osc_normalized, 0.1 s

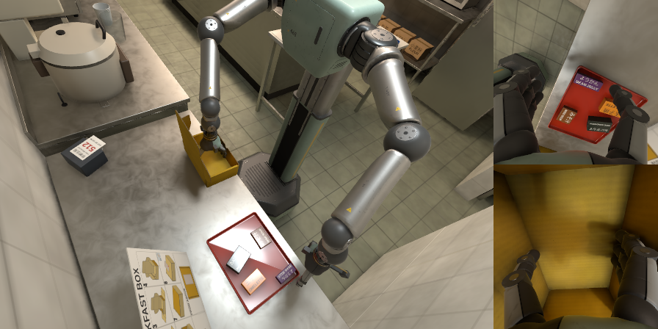R 513 -1 826, 0 1 -100, -100 2 0, 118, tips 0 -69 145, 23 68 147, 0 67 147, -23 67 147. L 476 622 922, -8 1 -100, 92 38 -8, 109, tips 0 65 145, 23 -62 147, 0 -62 147, -23 -62 147. Base. Camera 868 598 1780, -42 -41 -81, -82 55 15

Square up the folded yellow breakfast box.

[0.072, 0.001, -0.004, -0.001, 0.001, 0.013, -1.00, 0.000, 0.000, 0.000, 0.000, 0.000, 0.000, 0.000, 0.000, 0.000, 0.000, 0.000, 0.000, 0.000, 0.000, 0.000, 0.000, 0.000, 0.000, -0.74, 0.000, 0.000, 0.000, 0.000, 0.000, 0.000, 0.000, 0.000, 0.000, 0.000, 0.000, 0.000, 0.000, 0.000, 0.000]
